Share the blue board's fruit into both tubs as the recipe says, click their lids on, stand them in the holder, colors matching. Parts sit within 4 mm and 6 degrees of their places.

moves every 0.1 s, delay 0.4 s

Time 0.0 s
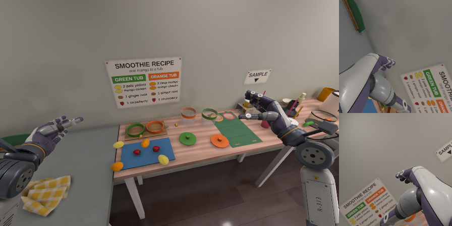C537 R572562345415502552548464580096t515488623i521606624m504606625r487607622l472604602e597629242 L415570333543505590586469460096t515512623i521394624m504394625r487393622l472396602e397623228 E486536

hold
B500497498
B500489491
B500477482
B500466473
B500457466
B501449460
B504441455
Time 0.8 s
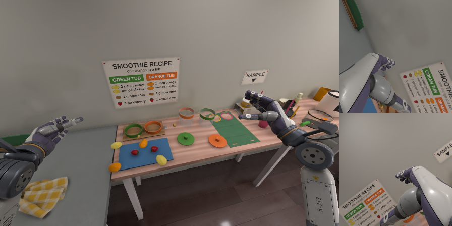C537 R572562345415503552548464580096t515488623i521606624m504606625r487607622l472604602e597629242 L415571333544505590586468460096t515512623i521394624m504394625r487393622l472396602e397623227 E486536

B506437451
B508435449
B511436449
B513439452
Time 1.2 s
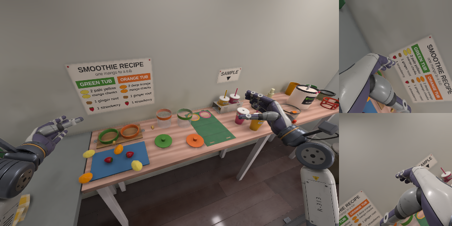C537 R572562345415502552548464580096t515488623i521606624m504606625r487607622l472604602e594629242 L415571333544505590586468460096t515512623i521394624m504394625r487393622l472396602e394623226 E486536

B514443454
B515449458
B514458464
B512466471
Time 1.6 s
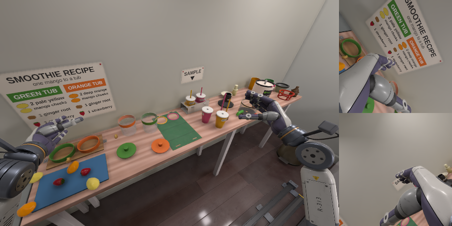C537 R572562345415502552548464580096t515488623i521606624m504606625r487607622l472604602e593629241 L415570333543505590586469460096t515512623i521394624m504394625r487393622l472396602e393623224 E486536

B509477480
B506487489
hold
hold
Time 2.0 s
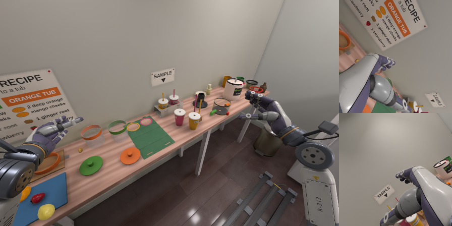C537 R572563345415502552548464580096t515488623i521606624m504606625r487607622l472604602e596629241 L415570333543505590586469460096t515512623i521394624m504394625r487393622l472396602e396623228 E486536

hold
hold
hold
hold
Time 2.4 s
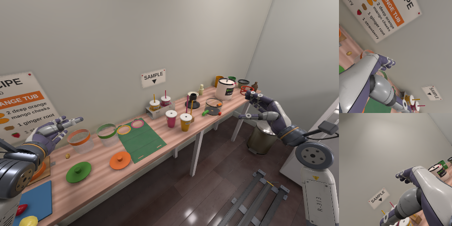C537 R572562345415502552548464580096t515488623i521606624m504606625r487607622l472604602e597629241 L415570333543505590586469460096t515512623i521394624m504394625r487393622l472396602e397623228 E486536

hold
hold
E505501
E523503
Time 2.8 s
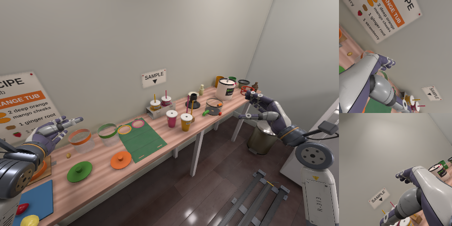C537 R572562345415502552548464580096t515488623i521606624m504606625r487607622l472604602e597629241 L415570333543505590586469460096t515512623i521394624m504394625r487393622l472396602e396623228 E486536

E553508
E587513
E616517
E635519
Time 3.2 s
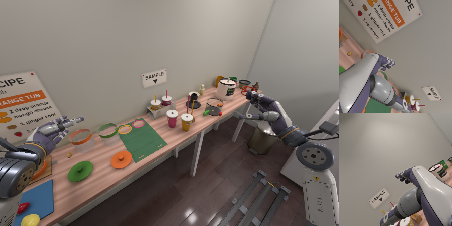C537 R573562344415502553549464579096t515488623i521606624m504606625r487607622l472604602e597629240 L416570334544505589586469459096t515512623i521394624m504394625r487393622l472396602e397623229 E487536

E642520
E635520
E616517
E586512
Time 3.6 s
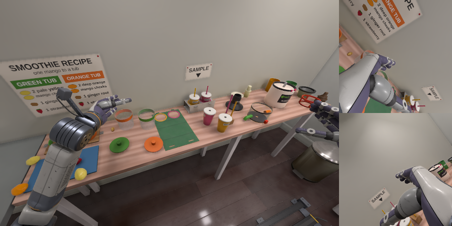C540 R606561318435502576571464561096t515488623i521606624m504606625r487607622l472604602e598628212 L453569355569505572570469435096t515512623i521394624m504394625r487393622l472396602e404622261 E504539

hold
hold
hold
hold
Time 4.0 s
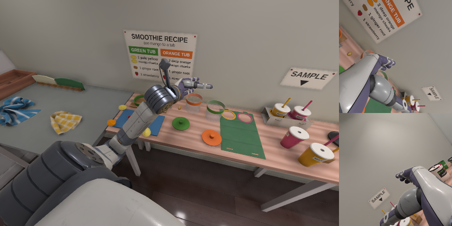C545 R642558237494502600593464507096t515488623i521606624m504606625r487607622l472604602e572625157 L542567359599505516517469407096t515512623i521394624m504394625r487393622l472396602e446619313 E541544

hold
hold
hold
hold
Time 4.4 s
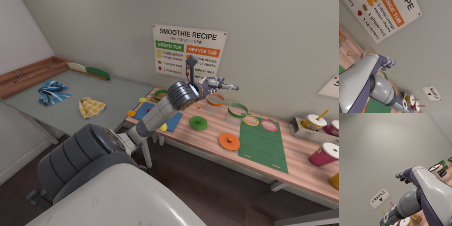C546 R643558221506502600593464495096t515488623i521606624m504606625r487607622l472604602e564625149 L558566353600505504506469405096t515512623i521394624m504394625r487393622l472396602e457619320 E548545

Lr500503501
Li501500500m501500500r500525500l501510505
Li502500500m502500500r501555484l504540505
Li502500500r502559458l507562483
Lr502538446l506552456
Lr501512462l503524456
Ll500502474
Ll500498493
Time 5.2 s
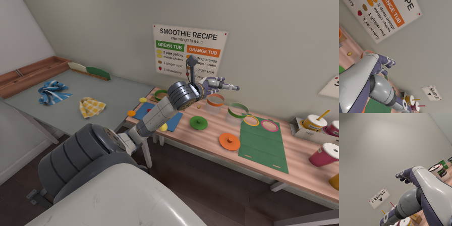C546 R643558220506502600593464495096t515488623i521606624m504606625r487607622l472604602e564625149 L558566353600505504506469405096t515512623i522395624m505394625r488422620l473411609e457619320 E548545

L500500500501501501500t500494501i500509501m500507500r501500499l500499496
L499500501504503503500t500488501i500515501m500512500l501500498
L498500501508505506500t500487501i501514500m500512500
L496503501511507509500t500487500i501511500m500512500
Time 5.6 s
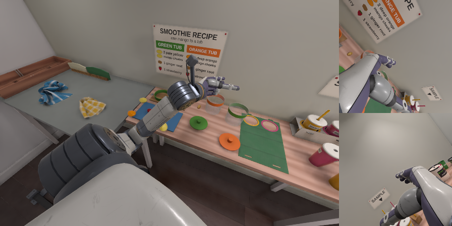C546 R643558220506502600593464495096t515488623i521606624m504606625r487607622l472604602e564625149 L558566353600505504506469405096t515512623i523394624m506394625r489460567l478462563e457619320 E548545

L494506502512509511500t500488500i500505500m500512500
L491509502513509512500t500494500i500506500m500505500
L489511502514509511500t500495500m500505500
L487514502514509511500t500496500i500502500m500501500r500500499e461475505
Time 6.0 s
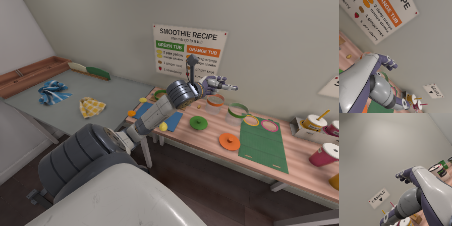C546 R643558220506502600593464495096t515488623i521606624m504606625r487607622l472604602e564625149 L558567353600509501503474403080t515501624i523409625m506405625r490460566l479461560e454617322 E548545

L484516502513509511500t500491500i500503500m500504500r500500497l500500498
L482519502513509511500t500498500i500502500m500501500r499500500l500500499
L481521502513509512500t500502500i500500501l500500501
L480522502513509512500i500499500l500500501
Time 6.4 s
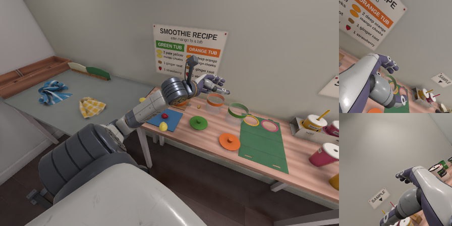C546 R643558220506502600593464495096t515488623i521606624m504606625r487607622l472604602e564625149 L555570354597524493495490401062t515491624i524416625m506414625r490460566l479461560e441609326 E548545

L479523502513509511500
L478524502513509511500
L477525502513509511500
L476525503513509511500
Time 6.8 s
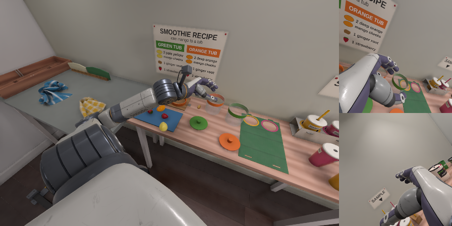C546 R643558220506502600593464495096t515488623i521606624m504606625r487607622l472604602e564625149 L547580354589544486480510403054t515487624i524418625m506417625r490460566l479461559e424597326 E548545

L475526503513509512500
L475526502513509512500
L474526502514509511500
L474526502514509511500
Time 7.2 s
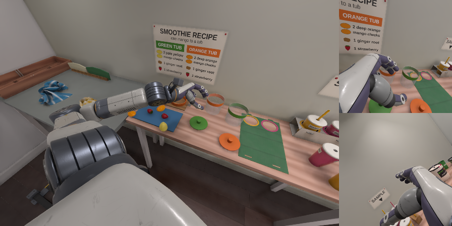C546 R643558220506502600593464495096t515488623i521606624m504606625r487607622l472604602e564625149 L537590355578561485464524410057t515489624i524417625m506417625r490460566l479461560e411584323 E548545

L475525501513509512500e487491487
L475524501513509512500e489498485
L475523502513509511500e491503484
L475522501514509512500e492504484
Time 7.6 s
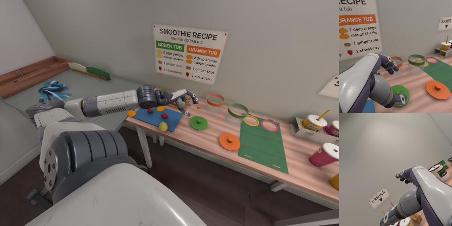C546 R643558220506502600593464495096t515488623i521606624m504606625r487607622l472604602e563625149 L526602356565575489448533421057t515489624i524417625m506417625r490460566l479461560e402575318 E548545

L477521501514509512500e493507484
L478519501513509512500e494509484
L479518501513509511500e495511483
L480517500514509511500e496513482
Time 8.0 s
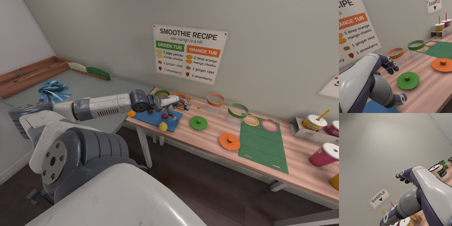C546 R643558220506502600593464495096t515488623i521606624m504606625r487607622l472604602e564625149 L514612357551586497433537436057t515489624i524417625m506417625r490460566l479461560e398573312 E548545

L481516500514510512500e498515483
L483514500513510512500e500517484
L485512500513509512500e501518484
L487511499513509511500e503519484
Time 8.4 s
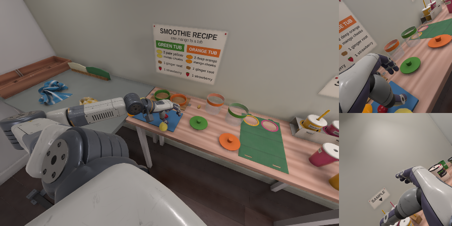C546 R643558220506502600593464495096t515488623i521606624m504606625r487607622l472604602e564625149 L505620358537592508421536451057t515489624i524417625m506417625r490460566l479461560e395577305 E548545

L489509499514509511500e503517485
L492507499514509511500e502508492
L494506499513509512500
L496505499511508510500
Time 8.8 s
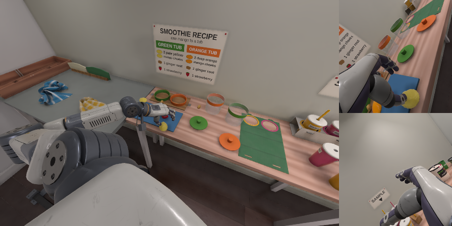C546 R643558220506502600593464495096t515488623i521606624m504606625r487607622l472604602e564625149 L496627359522595524409529471057t515489624i524417625m506417625r490460566l479461560e395584298 E548545

L499503499509506508500
L500501500505503504500
hold
hold
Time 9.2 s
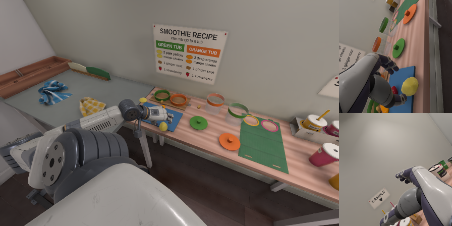C546 R643558220506502600593464495096t515488623i521606624m504606625r487607622l472604602e564625149 L492630359511591540402517488057t515489624i524417625m506417625r490460566l479461560e395587294 E548545

hold
L501503502500497500500
L503507505500494500500
L505511508500492500500
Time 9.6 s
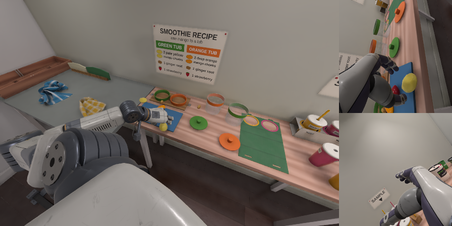C546 R643558220506502600593464495096t515488623i521606624m504606625r487607622l472604602e564625149 L492631359507588547401510495057t515489624i524417625m506417625r490460566l479461560e395586294 E548545

L505514510500492500500
L503516507500494500500
L501517503
L500514500500499500500
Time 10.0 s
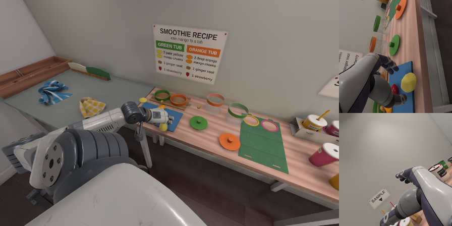C546 R643558220506502600593464495096t515488623i521606624m504606625r487607622l472604602e564625149 L492633360504588548401510489057t515489624i524417625m506417625r490460566l479461560e396589294 E548545

L500510500
L500505500
hold
hold
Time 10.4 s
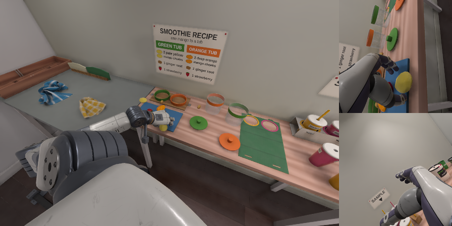C546 R643558220506502600593464495096t515488623i521606624m504606625r487607622l472604602e564625149 L493639363501588548402510482057t515489624i524417625m506417625r490460566l479461560e400596294 E548545

hold
L500501500
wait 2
L499501501t500495500i500505500m501505500
L499501502
L499501502t500495500i500505500m500505500
Lt500496500i500505500m500505500
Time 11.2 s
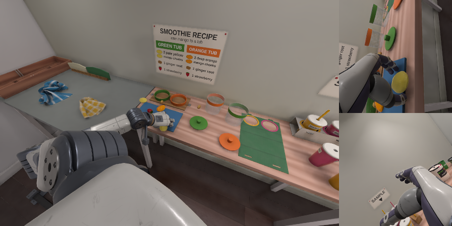C546 R643558220506502600593464495096t515488623i521606624m504606625r487607622l472604602e564625149 L493641363501588548402511482057t515489624i523417625m506417625r490460566l479461560e400597293 E548545

Lt500496500i500505500m500505500
Lt500496500m500505500
Lt500496500i501505500m500505500
L500501501t500496500m500505500
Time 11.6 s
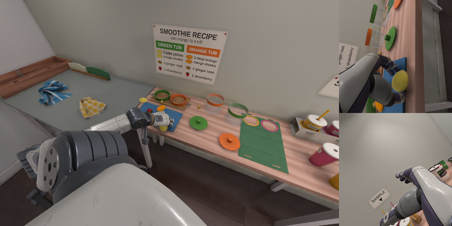C546 R643558220506502600593464495096t515488623i521606624m504606625r487607622l472604602e564625149 L493641363501588548402511482048t515484624i523420625m506422625r490460566l479461560e400597293 E548545

L501496501t500501500i500505500m500500499
L505491501t500499500i500501500m500501500
L517487503501499499500t500494499i500501500m500503499r500500499
L528486505502498497500t501488498i500502499m500505499r500500497l501500498
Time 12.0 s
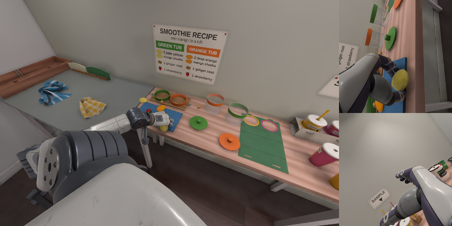C546 R643558220506502600593464495096t515488623i521606624m504606625r487607622l472604602e564625149 L493641363501588548402511482041t515481625i523423625m506427626r490460566l479461560e400597293 E548545

L539484506501498497500i499504499m500505498
L546483507501499497500m500506498r500500497l501500497
L549482508500499497500i499505500r500500497
L550483508499498498500l501500497
